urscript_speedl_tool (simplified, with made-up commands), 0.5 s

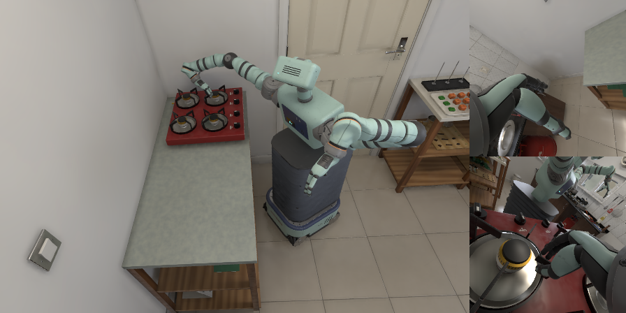R -258 996 1465, 22 97 2, 61 -12 -78, 20, tips 13 23 104, 20 56 105, 5 56 105. L 197 733 538, 0 100 0, 71 0 71, 81, tips 13 10 103, 18 -89 104, 3 -90 105. Base. Camera 1118, -7 73 68, 100 9 0

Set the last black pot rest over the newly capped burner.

right: speedl(in_tool([0.017, 0.012, -0.091, 0.00, 0.00, 0.00]), a=5)
right: rq_move(76)
right: set_thumb([0.000, -0.040, 0.000])
right: set_index([0.000, 0.041, 0.000])
right: set_middle([0.000, 0.037, 0.000])
left: speedl(in_tool([0.000, 0.001, 0.000, 0.00, 0.00, 0.00]), a=5)
left: rq_move(0)
left: set_thumb([0.000, 0.000, 0.000])
left: set_index([0.000, 0.000, 0.000])
left: set_middle([0.000, 0.000, 0.000])
set_base([0.000, 0.000, 0.000])
